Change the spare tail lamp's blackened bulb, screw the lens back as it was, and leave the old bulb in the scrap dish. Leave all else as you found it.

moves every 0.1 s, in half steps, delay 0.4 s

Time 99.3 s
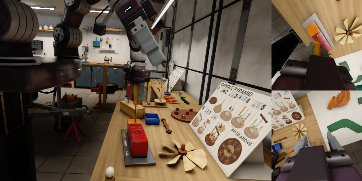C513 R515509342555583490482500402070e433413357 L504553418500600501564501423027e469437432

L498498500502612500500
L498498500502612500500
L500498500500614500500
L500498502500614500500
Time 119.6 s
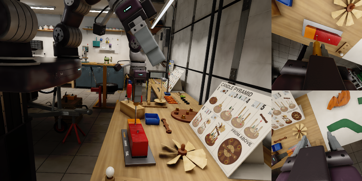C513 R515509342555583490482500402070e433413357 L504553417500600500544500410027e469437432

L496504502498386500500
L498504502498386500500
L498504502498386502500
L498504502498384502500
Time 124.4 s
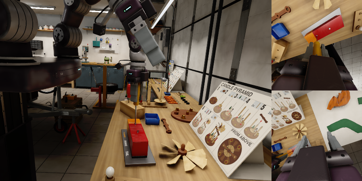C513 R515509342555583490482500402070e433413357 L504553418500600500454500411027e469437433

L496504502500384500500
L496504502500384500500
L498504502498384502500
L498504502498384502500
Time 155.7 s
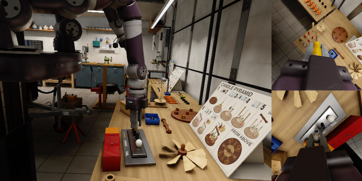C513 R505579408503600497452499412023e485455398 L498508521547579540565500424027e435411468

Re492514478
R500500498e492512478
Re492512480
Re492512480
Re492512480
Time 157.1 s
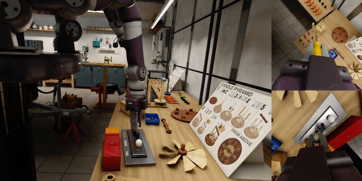C513 R505580407504600497452499412023e484455398 L498509521547579540565500424027e433413466

R500452496492500496500
R498478496
hold
hold
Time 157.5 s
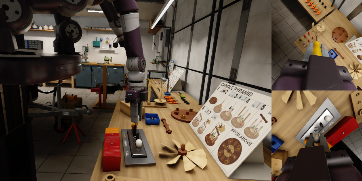C513 R505569407506599490452494413023e479446398 L498508521547579540565500424027e433413466

hold
R498498498
R498498498500500498500
R500498498500500492500
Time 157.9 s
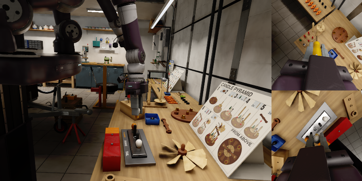C513 R505565407507599487452492413023e478444398 L497508521547579540565500424027e433413466

R502498498500498484500
R504498498502498480500
R504496500504498480500
R502496500506500480500
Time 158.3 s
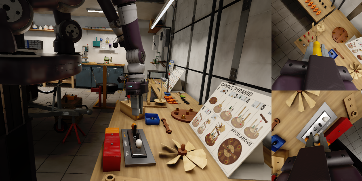C513 R505565407508599487452493413023e478443398 L498508521547579540565500424027e433413466

R502498500508500482500
R504498504514498486500
R502498504520496490500
R500498504524496493500
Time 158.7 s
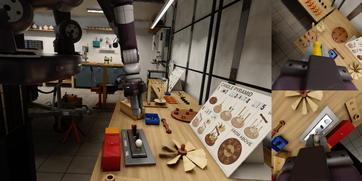C513 R506565407522597488452500412023e476442400 L497508521547579540565500424027e433413466

R498498504526496497500
R498498506526496501500
R496498506524496505500
hold
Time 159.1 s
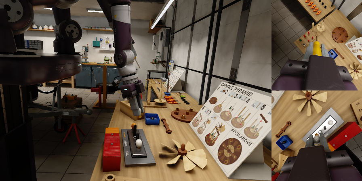C513 R507565407531595499454514412023e477442398 L498508522547579540565500424027e433413466

R496498500506498502500
hold
R498498498
hold
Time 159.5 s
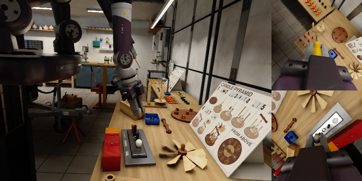C513 R507565409530594516456528415023e479442392 L498508521547579540565500424027e433413466

hold
R498498498
R496498498496500506500
R494500496490500514500
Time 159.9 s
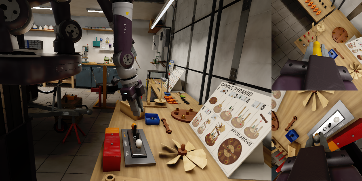C513 R507565409529594517457529415023e479442392 L498508521547579540565500424027e433413466

R492500496488500520500
R494500492486500522500
R494500492486500522500
R492502494488500522500
R492510496489500524500
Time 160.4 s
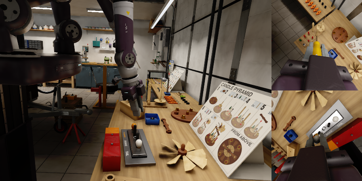C513 R506565409522597513455522414023e479441392 L498508521547579540565500424027e433413466

R492528496490500520500
R496546496
R498556498
R498556498
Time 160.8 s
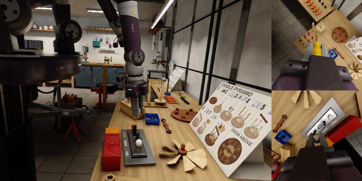C513 R505565408508600505452508412023e480442393 L498508521547579540565500424027e433413466

R498544498
R498522498
hold
R498498498
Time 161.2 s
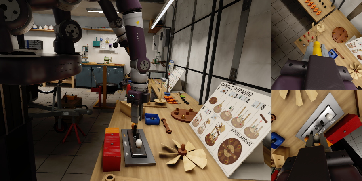C513 R505574408499600500452500412023e484451395 L498508521547579540565500424027e433413466

hold
hold
hold
hold
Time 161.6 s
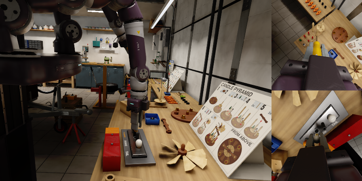C513 R505580408499600501452500412023e486457396 L498508521547579540565500424027e433413466

R498504498498500500500 Le494510494
R498510500496500498500
R498516500
R500516500
R498518498
R498514496
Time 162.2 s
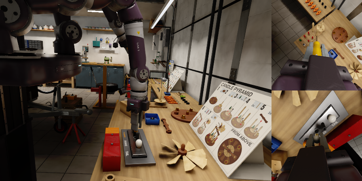C513 R505582408499600499452499412023e485458396 L498509521547579540565500424027e432415465

R498512498
R498510498
R498510498
R498510498
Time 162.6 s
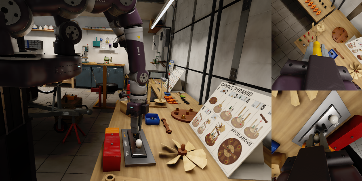C513 R505586408500600499452499412023e486461397 L498508521547579540565500424027e432414465

R498510498
R498512498
R498512500
R498506500500502500500
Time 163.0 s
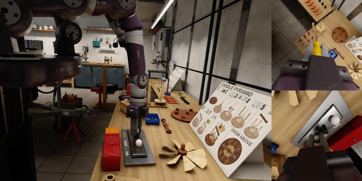C513 R505588408500600499452499412023e486463397 L498508521547579540565500424027e432414465

R498502500500512500500
R496500500500526500500
R498500500500554500500
R498502500502580500500
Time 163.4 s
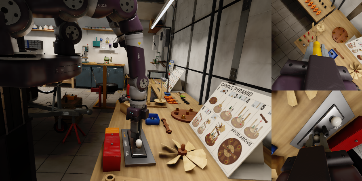C513 R505590408500600499452499412023e487466397 L498508521547579540565500424027e432414465

R498502500502592500500
R498500502502594500500
R500500502502594500500
R500500500500594500500
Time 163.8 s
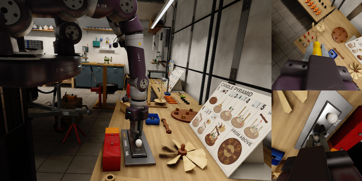C513 R505590408499600499423499436023e487466397 L498508521547579540565500424027e432414465

R500500500500596500500
R500500500502596500500
R502500500502594500500
R502500500500588500500
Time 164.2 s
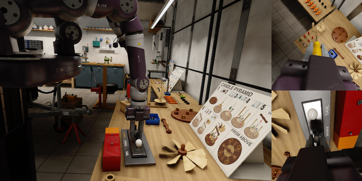C513 R505591408499600500400499499023e487466397 L497508521547579540565500424027e432415465

R502496500500558500500
R502492500
R502490498
R502488500
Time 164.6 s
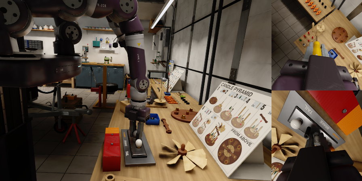C513 R505591408498600500417498555024e487466396 L497508521547579540565500424027e432415466

hold
hold
R502492500
R502498500502502498511
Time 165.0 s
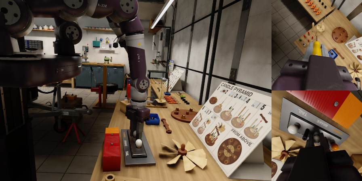C513 R505591408498600500427498568023e487466396 L498509522547579540565500424027e432415466

hold
hold
hold
R498494498
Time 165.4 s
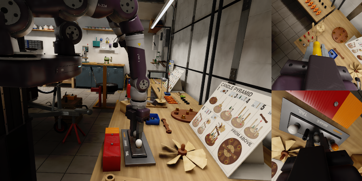C513 R505591408498600501427498569024e487466396 L497508521547579540565500424027e432414465

R498470498
R498446498502498500540
R496442498510484502540
R496450496520468502533
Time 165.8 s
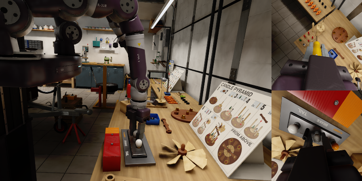C513 R505590408499600501428498569034e487466396 L498509521547579540565500424027e432414465

R498462496528460501500
R500478498534454497500
R500488498536450495500
R498488498542446489500
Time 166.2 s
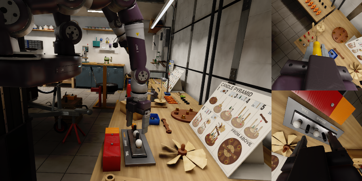C513 R505581408498600506423495563084e486458394 L497508522547579540565500424027e432414465

R498486498548442483500e491526434 Le500498500
R498492498548442479500
R498500496546446477500
R498514498532464481500
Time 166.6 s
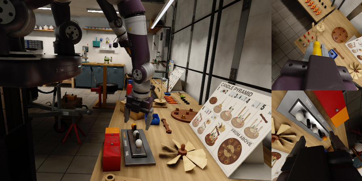C513 R505576408494594533404485526084e486456380 L498508521547579540565500424027e432414465

R498532498514484492500
R496534500504496498500
R498528500
R498522498
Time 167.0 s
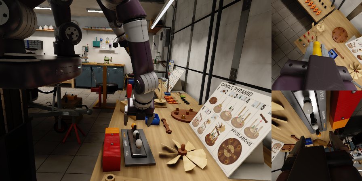C513 R505576408491581557401499487084e485464370 L498508521547579540565500424027e432414466

R498520496
R500512498
R498504498
hold
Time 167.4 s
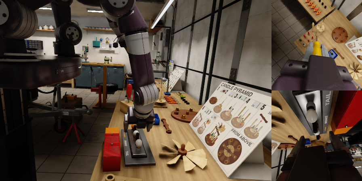C513 R505583408491580559401500485084e487471369 L498508521547579540565500424027e432414466

hold
hold
hold
hold
hold
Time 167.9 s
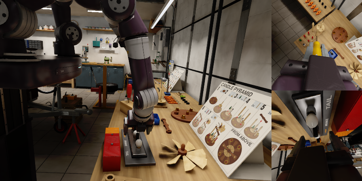C513 R505585408491581559401500485084e487473369 L498508521547579540565500424027e432414466

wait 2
R498464498 Le490514494
R492434494
R463436475
R433458451
R417480438
R415494436
R425508446
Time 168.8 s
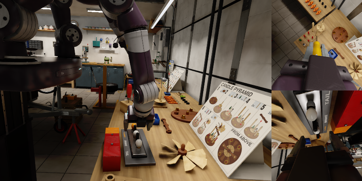C513 R504576407492581559401500486084e484463368 L498509521547579540565500424027e431416464

R441518459
R465524477
R486526490
R496520498
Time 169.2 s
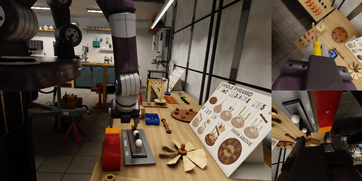C513 R490573396492581559401500486084e479458361 L497508521547579540565500424027e431416465

hold
hold
R498500498
hold
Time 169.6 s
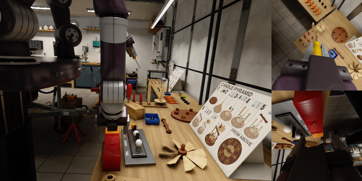C513 R482578391491580559401500486084e478463356 L498508521547579540565500424027e431416465

hold
hold
R496516508500500500497
R496536516500502498495
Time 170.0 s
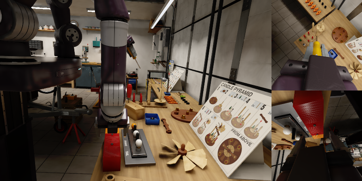C513 R482579391491581559401500485084e478463356 L498508521547579540565500424027e431416465

R496546512500502498495
R498546504
R498540500
R500530498500500500496
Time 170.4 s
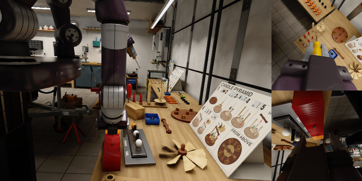C513 R481583392491581559401500486079e479467358 L497508521547579540565500424027e431416465

R498520498
R498512498
R498506498
hold
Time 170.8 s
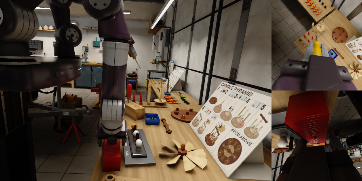C513 R481592393491580559401500486072e480476358 L498508521547579540565500424027e431416465

hold
R498498500500500500495
hold
R498498500500500500495
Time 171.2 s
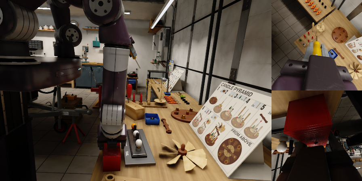C513 R481594393492581559401500486072e481478358 L498508521547579540565500424027e431416465

hold
R500498498500500500495
hold
R498496498
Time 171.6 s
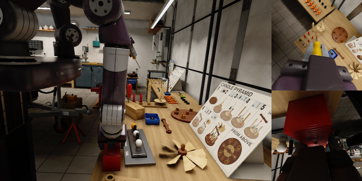C513 R481593393491581559401500486064e481478358 L498508521547579540565500424027e431416465

R496478500
R498458500500500498495
R498442500
R496434500500500500500
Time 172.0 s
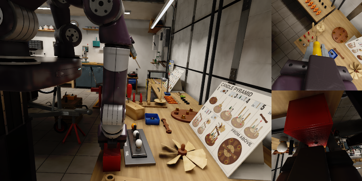C513 R482593393491581559401500486062e481478358 L498508521547579540565500424027e431416465

R498432500
R500432500
R508436506
R520444514
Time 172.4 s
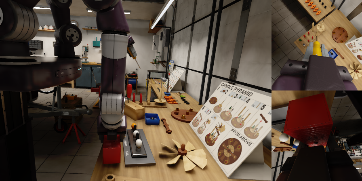C513 R481582393493581558401501486062e478466358 L497508521547579540565500424027e431416465

R539466527
R559484539
R569494545
R569498545
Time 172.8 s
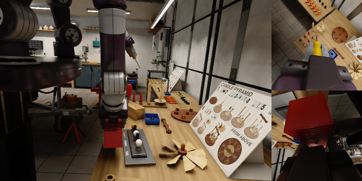C513 R483570394492581558401500486062e475456359 L497508521547579540565500424027e431416465

R559506539
R547514531
R530526517
R514538508
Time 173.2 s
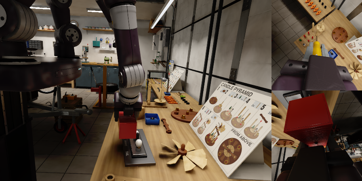C513 R497568403491581558401500486062e480455366 L498508521547579540565500424027e431416465

R504544500
R500544498
R498538498
R498530498
